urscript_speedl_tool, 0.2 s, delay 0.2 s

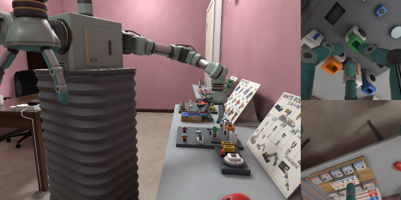R -232 64 428, 0 100 0, 90 0 44, 142, tips 0 -82 147, 71 41 147, -71 41 147. L 329 294 1002, 0 100 -1, -91 0 42, 25, tips 0 21 146, 18 -10 147, -18 -10 146. Base. Camera 413, 0 18 98, 100 2 0

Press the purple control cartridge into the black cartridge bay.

speedl(in_tool([0.000, 0.000, 0.000, 0.00, 0.00, 0.00]), a=5) # right
rq_move(0) # right
set_thumb([0.000, 0.000, 0.000]) # right
set_index([0.000, 0.000, 0.000]) # right
set_middle([0.000, 0.000, 0.000]) # right
speedl(in_tool([-0.095, 0.005, 0.074, 0.00, -0.02, -0.39]), a=5) # left
rq_move(210) # left
set_thumb([0.000, 0.000, 0.000]) # left
set_index([0.000, 0.000, 0.000]) # left
set_middle([0.000, 0.000, 0.000]) # left
set_base([0.000, 0.000, 0.00])
